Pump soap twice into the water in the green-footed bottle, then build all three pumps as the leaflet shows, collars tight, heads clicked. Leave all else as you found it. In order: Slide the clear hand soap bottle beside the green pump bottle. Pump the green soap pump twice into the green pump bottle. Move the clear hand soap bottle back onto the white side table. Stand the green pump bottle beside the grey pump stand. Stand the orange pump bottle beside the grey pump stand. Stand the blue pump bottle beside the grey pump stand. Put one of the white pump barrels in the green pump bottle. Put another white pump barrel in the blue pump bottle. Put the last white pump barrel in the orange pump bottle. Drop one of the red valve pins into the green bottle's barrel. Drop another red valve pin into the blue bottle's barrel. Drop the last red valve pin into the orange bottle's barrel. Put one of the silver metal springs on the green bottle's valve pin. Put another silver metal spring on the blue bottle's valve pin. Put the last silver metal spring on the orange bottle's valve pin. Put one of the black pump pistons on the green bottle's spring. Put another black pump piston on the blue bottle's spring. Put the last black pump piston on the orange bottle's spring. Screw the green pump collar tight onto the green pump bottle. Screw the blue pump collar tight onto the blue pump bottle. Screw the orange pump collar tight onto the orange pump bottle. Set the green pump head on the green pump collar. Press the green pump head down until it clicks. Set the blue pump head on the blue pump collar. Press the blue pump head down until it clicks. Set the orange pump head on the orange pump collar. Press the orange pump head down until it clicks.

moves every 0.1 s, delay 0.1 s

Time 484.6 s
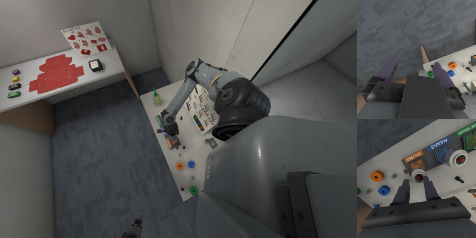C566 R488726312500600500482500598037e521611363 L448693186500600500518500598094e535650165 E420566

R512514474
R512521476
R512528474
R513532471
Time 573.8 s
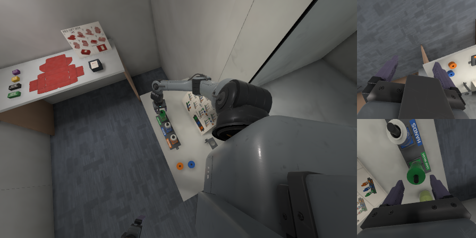C566 R461723370500600501403500475069e528625354 L448693186500600500518500598094e535650165 E420566

R494499478499486500500
R493503474500483500500
R493505472500482500500
R493505472500481500500
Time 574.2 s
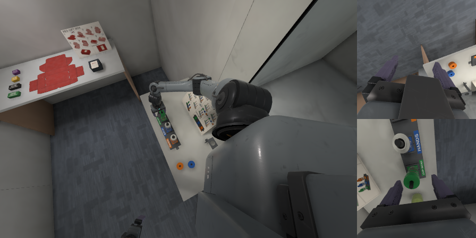C566 R459721360500600500410500456076e528625354 L448693186500600500518500598094e535650165 E420566

R493505472500481500500
R495505473500482500500e492502496
R496505473500482500500
R497505475500481500500
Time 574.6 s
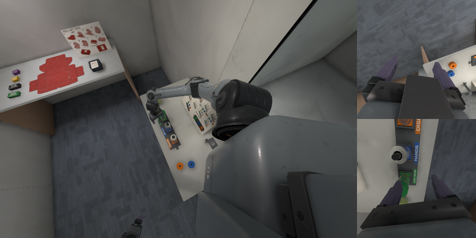C566 R456723348500600500426500433076e525627352 L448693186500600500518500598094e535650165 E420566

R497505475500481500500
R498505475500482500500
R499505475500482500500
R499505476500482500500
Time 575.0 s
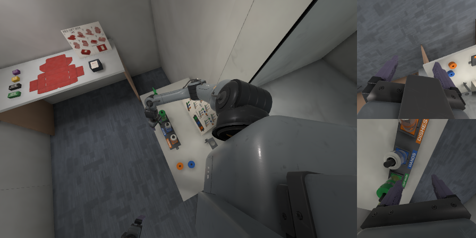C566 R454726337500600501449500414076e523628350 L448693186500600500518500598094e535650165 E420566

R500505477500482500500
R501505477499481500500
R502505477499481500500
R502505478500482500500
